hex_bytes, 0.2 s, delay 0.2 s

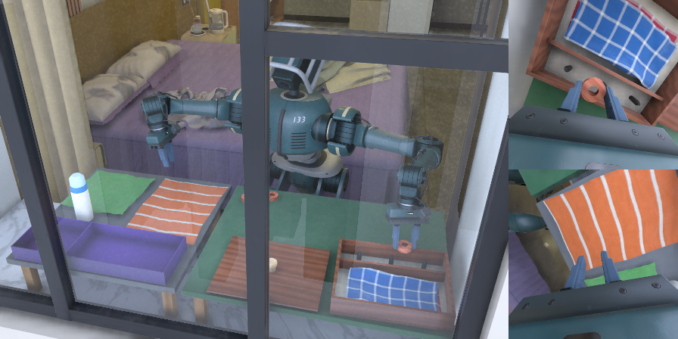R -310 905 1602, 18 98 -5, -40 3 -92, 29. L 420 960 1197, 0 98 -19, -100 0 -2, 41. Base. Camera 1053, -1 51 86, 100 1 0

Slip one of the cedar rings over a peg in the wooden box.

800800800800800800BCF8067F5804800800800B81800800800
